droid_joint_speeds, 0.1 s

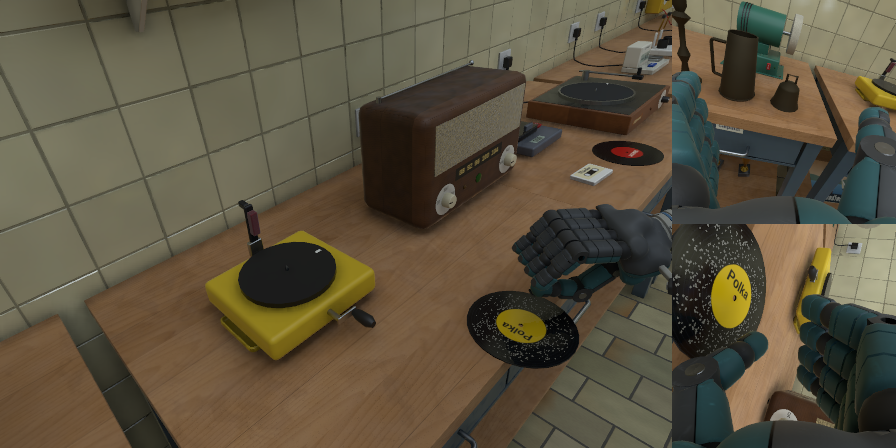R joints -62 17 104 -15 29 26, 146 -369 85, 93 2 -36, 36 6 93, 33, tips 0 -31 181, 43 27 183, 14 27 183, -14 27 183, -43 27 183. L joints 7 31 57 131 -61 -7, 564 335 149, 70 -71 -7, -67 -69 27, 156, tips 0 97 180, 43 -93 183, 14 -93 183, -14 -93 183, -43 -93 183. Torso joints 714. Camera 422 196 559, 8 -84 -53, -100 -3 -9

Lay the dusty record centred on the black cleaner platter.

[-0.01, -0.04, -0.62, -0.04, 0.97, -0.04, 0.79, 0.000, 0.000, 0.000, 0.000, 0.000, 0.000, 0.000, 0.000, 0.000, 0.000, 0.000, 0.000, 0.000, 0.000, 0.000, 0.00, 0.00, 0.00, 0.00, 0.00, 0.00, 0.00, 0.000, 0.000, 0.000, 0.000, 0.000, 0.000, 0.000, 0.000, 0.000, 0.000, 0.000, 0.000, 0.000, 0.000, 0.000, 0.000]
